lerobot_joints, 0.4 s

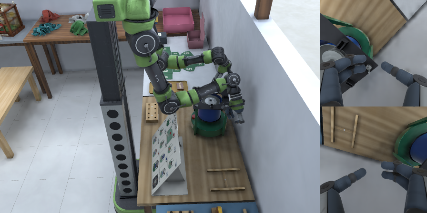R joints -15 10 95 -40 -97 -104, 536 -170 262, 0 0 -100, -37 93 0, 30, tips 0 -24 129, 12 23 131, -12 23 131. L joints -12 5 102 -29 -79 -135, 540 178 269, 0 0 -100, 82 57 0, 30, tips 0 24 129, 12 -23 131, -12 -23 130. Torso joints 837. Base. Camera 156 -1270 1327, -1 76 -65, 100 -2 -4
{"right_j1.pos": -15.4, "right_j2.pos": 10.1, "right_j3.pos": 94.5, "right_j4.pos": -40.2, "right_j5.pos": -97.1, "right_j6.pos": -104.3, "right_grip.pos": 24, "right_thumb_x.pos": 0.0, "right_thumb_y.pos": -23.9, "right_thumb_z.pos": 129.4, "right_index_x.pos": 11.5, "right_index_y.pos": 23.0, "right_index_z.pos": 130.8, "right_middle_x.pos": -11.5, "right_middle_y.pos": 23.4, "right_middle_z.pos": 130.7, "left_j1.pos": -11.9, "left_j2.pos": 5.1, "left_j3.pos": 102.1, "left_j4.pos": -28.7, "left_j5.pos": -78.9, "left_j6.pos": -134.9, "left_grip.pos": 24, "left_thumb_x.pos": 0.0, "left_thumb_y.pos": 23.9, "left_thumb_z.pos": 129.4, "left_index_x.pos": 11.5, "left_index_y.pos": -23.3, "left_index_z.pos": 131.2, "left_middle_x.pos": -11.5, "left_middle_y.pos": -22.9, "left_middle_z.pos": 130.3, "t1.pos": 836.9, "forward.pos": 0.0, "left.pos": 0.0, "turn_left.pos": 0.0}

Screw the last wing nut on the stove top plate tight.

{"right_j1.pos": -15.4, "right_j2.pos": 10.1, "right_j3.pos": 94.6, "right_j4.pos": -40.2, "right_j5.pos": -97.1, "right_j6.pos": -104.3, "right_grip.pos": 24, "right_thumb_x.pos": 0.0, "right_thumb_y.pos": -23.8, "right_thumb_z.pos": 129.4, "right_index_x.pos": 11.5, "right_index_y.pos": 23.6, "right_index_z.pos": 130.5, "right_middle_x.pos": -11.5, "right_middle_y.pos": 23.6, "right_middle_z.pos": 130.7, "left_j1.pos": -14.9, "left_j2.pos": 6.9, "left_j3.pos": 98.5, "left_j4.pos": -28.4, "left_j5.pos": -77.3, "left_j6.pos": -133.9, "left_grip.pos": 24, "left_thumb_x.pos": 0.0, "left_thumb_y.pos": 24.6, "left_thumb_z.pos": 129.4, "left_index_x.pos": 11.5, "left_index_y.pos": -23.4, "left_index_z.pos": 131.1, "left_middle_x.pos": -11.5, "left_middle_y.pos": -23.3, "left_middle_z.pos": 130.2, "t1.pos": 836.9, "forward.pos": 0.0, "left.pos": 0.1, "turn_left.pos": 0.0}
